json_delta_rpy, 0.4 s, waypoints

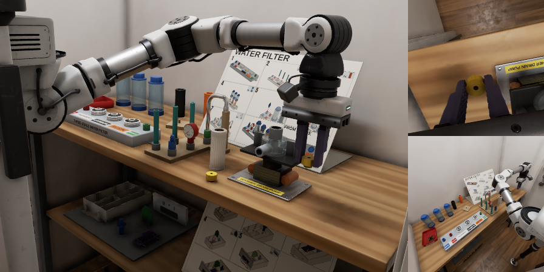R 520 -481 115, 0 0 -100, -2 100 0, 25. Base. Camera -127 -758 365, 73 61 -31, 65 -76 5

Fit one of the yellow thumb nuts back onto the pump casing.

{"arm": {"position": {"x": 27.5, "y": 20.1, "z": 54.2}, "rotation": {"roll": -0.1, "pitch": 0.0, "yaw": 20.7}, "grip": 0.13}, "base": {"forward": 0.0, "left": -0.1, "turn_left": 0.0}}
